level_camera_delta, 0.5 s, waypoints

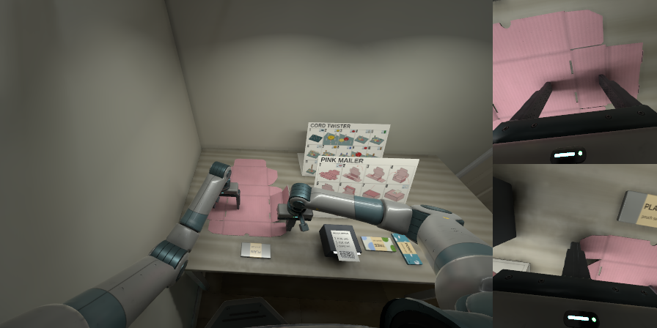R 187 780 341, 1 100 0, -100 1 5, 0. L -102 792 457, 0 100 0, -100 0 5, 110. Base. Camera 806, 0 73 68, 100 0 0

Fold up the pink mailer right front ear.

R457456503500500502500 L500523499500500500501 B500500500
